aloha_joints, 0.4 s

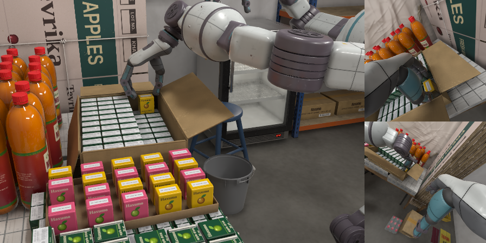R joints -25 79 107 119 96 -98 19, 452 -559 427, 0 0 -100, 100 0 0, 119, tips 21 -14 152, 30 130 154, 6 130 155. L joints 131 -10 -89 66 59 -84 77, 809 -351 219, 2 1 -100, -100 1 -2, 52, tips 22 -21 153, 34 -93 155, 9 -94 155. Torso joints 317. Base. Camera 992 775 622, -24 -88 -41, -96 26 0
[2.285, -0.178, -1.549, 1.159, 1.026, -1.463, 1.346, 0.44, 0.022, -0.021, 0.153, 0.034, -0.093, 0.155, 0.009, -0.094, 0.155, -0.440, 1.375, 1.860, 2.084, 1.677, -1.712, 0.328, 1.00, 0.021, -0.014, 0.152, 0.030, 0.130, 0.154, 0.006, 0.130, 0.155, 0.317, 0.000, 0.000, 0.000]

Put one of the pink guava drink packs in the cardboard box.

[2.296, -0.174, -1.535, 1.159, 1.032, -1.475, 1.334, 0.44, 0.022, -0.021, 0.153, 0.034, -0.094, 0.155, 0.009, -0.095, 0.155, -0.440, 1.375, 1.860, 2.084, 1.678, -1.712, 0.329, 1.00, 0.021, -0.014, 0.152, 0.030, 0.130, 0.154, 0.006, 0.130, 0.155, 0.317, 0.000, 0.000, 0.000]
